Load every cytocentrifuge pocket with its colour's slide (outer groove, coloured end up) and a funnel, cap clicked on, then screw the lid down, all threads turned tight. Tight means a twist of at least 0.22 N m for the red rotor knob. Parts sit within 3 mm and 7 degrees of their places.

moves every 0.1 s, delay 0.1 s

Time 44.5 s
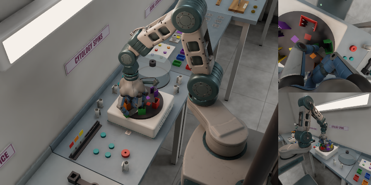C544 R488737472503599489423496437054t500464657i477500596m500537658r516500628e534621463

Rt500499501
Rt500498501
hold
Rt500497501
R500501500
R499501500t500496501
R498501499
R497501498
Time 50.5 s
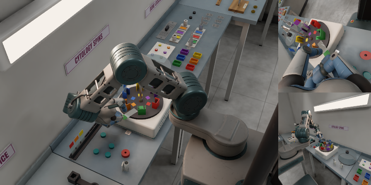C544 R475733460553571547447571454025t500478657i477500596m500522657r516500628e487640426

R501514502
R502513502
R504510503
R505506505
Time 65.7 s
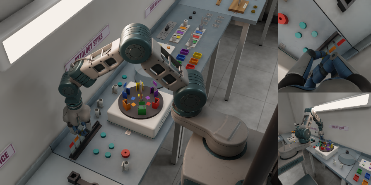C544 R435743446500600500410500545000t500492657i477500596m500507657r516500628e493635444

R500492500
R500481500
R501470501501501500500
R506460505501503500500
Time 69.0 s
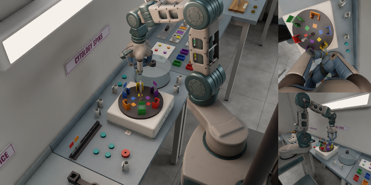C544 R495714506500600500494500600000t500492656i477500596m500508656r516500628e545618463

R500515500
R500516500
R500515500
R500511500
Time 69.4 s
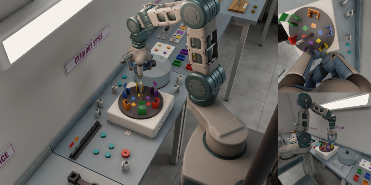C544 R495720506500600500494500600000t500492656i477500596m500508656r516500628e543619465

R500508500
hold
hold
R500500500
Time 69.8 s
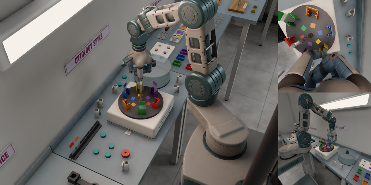C544 R495723506500600500494500600000t500492656i477500596m500508656r516500628e541619466

hold
Rt500488502m500509500
Rt500486499
Rt500487498m500509500
Rt500491500m500511502
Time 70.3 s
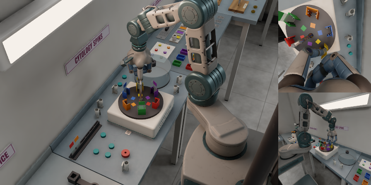C544 R495723506500600500494500600014t500481656i477500596m500514656r516500628e541619466

Rt500498502m500506502
Rt500502502m500503501
hold
Rt500503500m500499500
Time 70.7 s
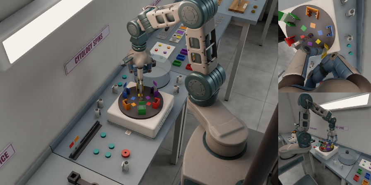C544 R495723506500600500494500600024t500478657i477500596m500521657r516500628e541619466

hold
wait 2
R500498500
R499495499
R497487497500499500500
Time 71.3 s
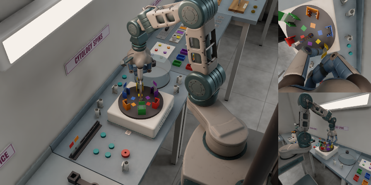C544 R495723506500600500494500600021t500480657i477500596m500520657r516500628e541619466

R494480494500497500500
R483476483500492500500
R472477471500487500500
R462483461500482500500
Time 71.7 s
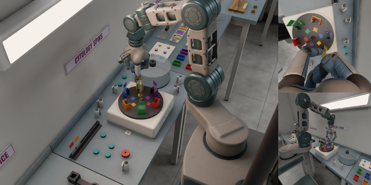C544 R490714501500600501486499599021t500480657i477500596m500520657r516500628e543619463

R457490456499480500500
R455496454499479500500
R455502453500479500500
R456509453500479500500
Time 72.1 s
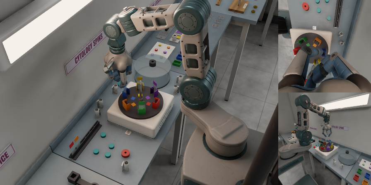C544 R475711485500600500462500592021t500480657i477500596m500520657r516500628e536619457

R456517453500479500500
R455526453499480500500
R456532453499480501500
R456535453500479501500
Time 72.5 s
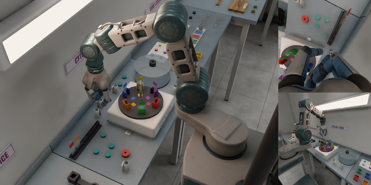C544 R454719462501600500433501574021t500480657i477500596m500520657r516500628e519621452

R457535453500479501500
R460531456500481501500
R466524463500484501500
R477514476500489501500
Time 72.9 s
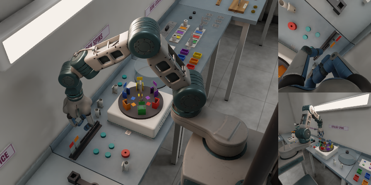C544 R436733443501600500414501552021t500480657i477500596m500520657r516500628e500629443

R488507488499494501500
R495502496
hold
R500500500
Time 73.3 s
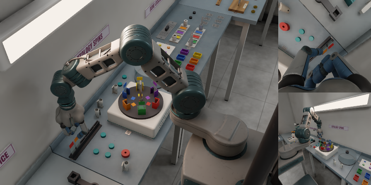C544 R432736438500600500411501545021t500480657i477500596m500520657r516500628e493633439

hold
hold
R500505501501500500500
R500510501
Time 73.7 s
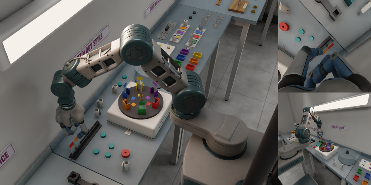C544 R431736438500600500411500545021t500480657i477500596m500520657r516500628e493633440

R500514500
R500515500
R501514500
R500510500e498506503
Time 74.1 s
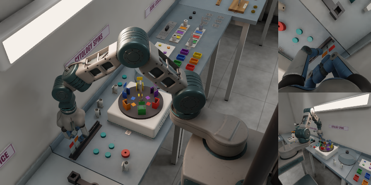C544 R432742438500600500411500545021t500480657i477500596m500520657r516500628e491635439

hold
R500501501
hold
R500500500
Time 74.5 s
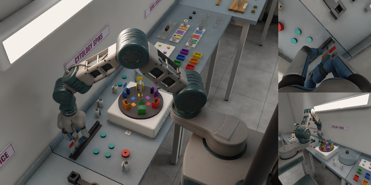C544 R432744438500600500411500545021t500480657i477500596m500520657r516500628e490637440

Rt500511500m500491500
Rt500512499
Rm500490499
Rm500493498
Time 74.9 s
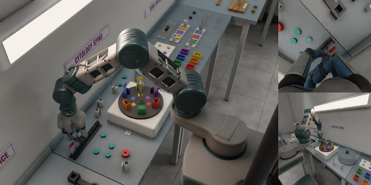C544 R432744438500600500411500545004t500490657i477500596m500513658r516500628e490637440

hold
Rm500496499
Rt500502500m500495498
Rm500493498
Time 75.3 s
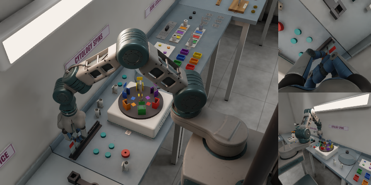C544 R432744438500600500411500545000t500491657i477500596m500509657r516500628e490637440

Rt500503500m500492497
Rt500503499m500492496
Rt500504498m500492495
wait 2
R500497500
R500492500
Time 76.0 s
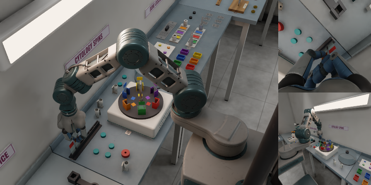C544 R432744438500600500411500545000t500492657i477500596m500508657r516500628e490637440

R500481500
R501470501
R507460506500496500500
R516455512500491500500
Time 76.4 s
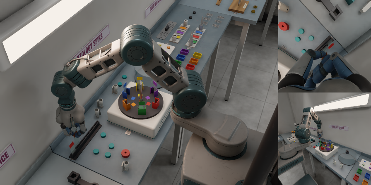C544 R432736438500600500411500545000t500492657i477500596m500508657r516500628e494634440

R531453524500482500500
R544454534500473499500
R552460541500468499500
R556468543500466499500
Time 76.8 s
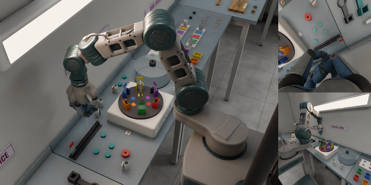C544 R446715450499600500401499516000t500492657i477500596m500508657r516500628e511624446

R557480543500465499500
R556491543500465499500
R552503541500468499500
R545510535500473499500
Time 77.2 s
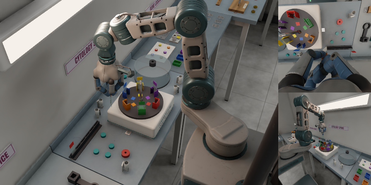C544 R469707468498600500406499467000t500492657i477500596m500508657r516500628e534619454

R531512523500481499500
R516509512501489499500
R505506505
hold
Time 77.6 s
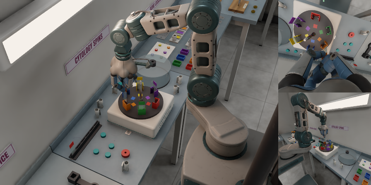C544 R480712477499600500417499445000t500492657i477500596m500508657r516500628e544618458

hold
R500500499
hold
hold
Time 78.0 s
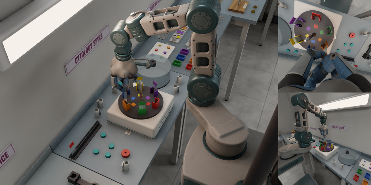C544 R480712477499600501416500445000t500492657i477500596m500508657r516500628e544618458

hold
R499502499500500498500
R497504497500500497500
R497507498
R499509499500500499500
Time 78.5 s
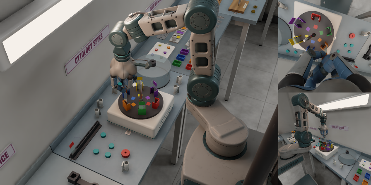C544 R480713476502600501416502445000t500492657i477500596m500508657r516500628e542618458

R501512500
R500514500
R500515500
R500515500
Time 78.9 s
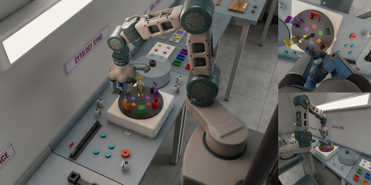C544 R480718476503600500416503445000t500492657i477500596m500508657r516500628e539619458

R500512500
R500508500
R500504500
hold
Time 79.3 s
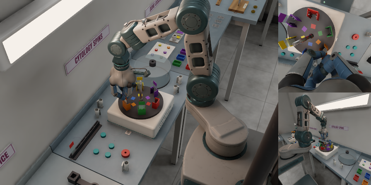C544 R480723476503600500416503445000t500492657i477500596m500508657r516500628e537619459

hold
Rt500489500m500509500
Rt500487498
Rt500487498m500509500
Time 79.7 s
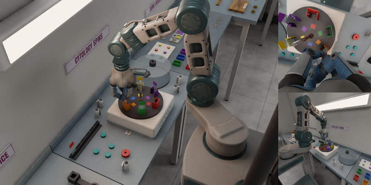C544 R480723476503600501416503445004t500487657i477500596m500510656r516500628e537619459

Rt500493500m500509501
Rt500499501m500505501
Rt500502502
hold
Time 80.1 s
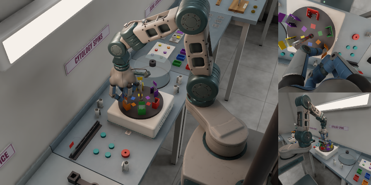C544 R480723476503600501416503445022t500478657i477500596m500520657r516500628e537619459

hold
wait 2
R500497500
R500492499500499500500
R497482493500494500500
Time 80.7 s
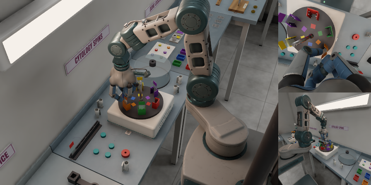C544 R480723476503600501416503445021t500480658i477500596m500520657r516500628e537619459

R492474486500486500500
R483470475500474500500
R475473466499464500500
R467482463499457500500
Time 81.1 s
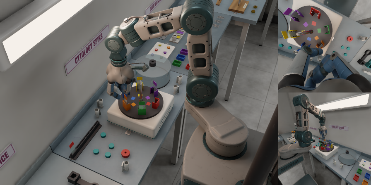C544 R477715472502600501425502434021t500480658i477500596m500520657r516500628e539618456

R463492464500455500500
R460502466500454501500
R458510467499454501500
R457521469499454500500
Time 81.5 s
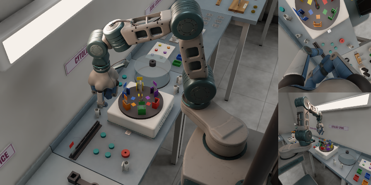C544 R463708457502600502478502402021t500480658i477500596m500520657r516500628e529620452

R456532471499454500500
R455540471499454501500
R457543471499455501500
R461540472499458501500
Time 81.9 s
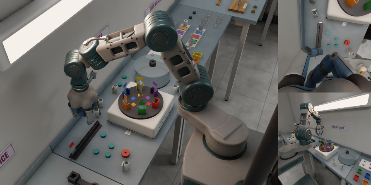C544 R443721442501600501551500414021t500480658i477500596m500520657r516500628e508628446

R466534475499464501500e466528487
R477522484500475502500
R488512492500487502500
R496504498500495501500
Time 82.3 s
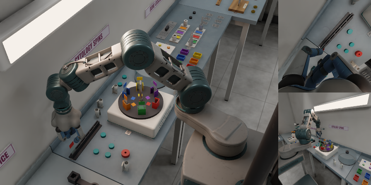C544 R429735431501600500587499451021t500480658i477500596m500520657r516500628e493639440

hold
R500500501
hold
hold
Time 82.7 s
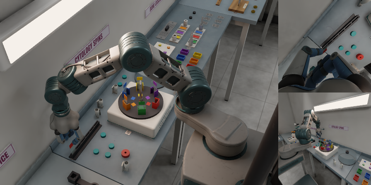C544 R428736431500600500589500455021t500480658i477500596m500520657r516500628e492640439

R500504501
R500509501499500501500
R499514501
R499516501
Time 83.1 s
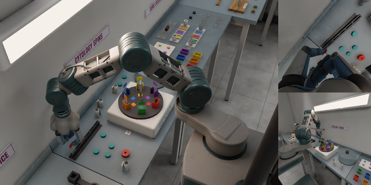C544 R428738431500600500589500455021t500480658i477500596m500520657r516500628e492640440

R500514500
R500509500
R501504500
hold
